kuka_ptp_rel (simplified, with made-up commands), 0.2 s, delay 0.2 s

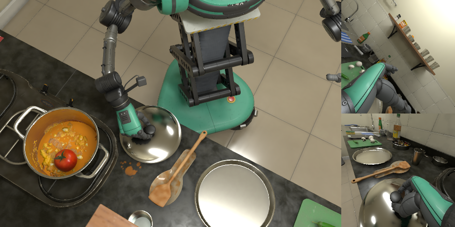R joints -23 27 37 126 64 -71 10, 369 -359 872, 8 47 -88, 98 -17 0, 9, tips 16 29 124, 16 61 125, 6 45 63, -10 43 56, -22 42 51. L joints 41 31 -10 109 -93 48 -118, 545 84 1226, -3 -100 6, -100 3 -2, 96, tips 15 12 123, 21 -106 124, 4 -106 125, -13 -107 122, -28 -104 102. Torso joints 260. Camera 771 -392 1939, -38 10 -92, 27 96 0

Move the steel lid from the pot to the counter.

R: PTP_REL {A1 -0.05, A2 0.00, A3 0.09, A4 0.14, A5 0.04, A6 -0.09, A7 0.08}
R: GRIP(13.4)
R: SET_thumb({thumb_x -0.5, thumb_y -1.2, thumb_z 0.3})
R: SET_index({index_x 0.0, index_y 2.1, index_z 0.7})
